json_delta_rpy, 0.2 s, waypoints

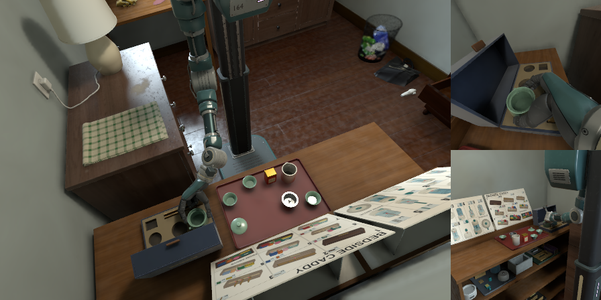R 518 -374 54, 72 -13 -68, -16 -99 1, 65, tips 16 4 125, 24 85 126, 6 84 125, -10 43 56, -22 42 51. Base. Camera 884 -289 902, -58 10 -81, 33 94 -11

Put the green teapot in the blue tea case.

{"arm": {"position": {"x": -0.3, "y": 0.0, "z": 1.2}, "rotation": {"roll": 0.1, "pitch": 0.0, "yaw": 0.0}, "grip": 0.53, "thumb": {"thumb_x": 0.0, "thumb_y": 4.0, "thumb_z": 0.0}, "index": {"index_x": 0.0, "index_y": -2.0, "index_z": 0.0}, "middle": {"middle_x": 0.0, "middle_y": -2.0, "middle_z": 0.0}, "ring": {"ring_x": -0.1, "ring_y": 0.2, "ring_z": -0.1}, "little": {"little_x": 0.6, "little_y": -0.5, "little_z": 0.3}}, "base": {"forward": -0.1, "left": 0.1, "turn_left": 0.0}}
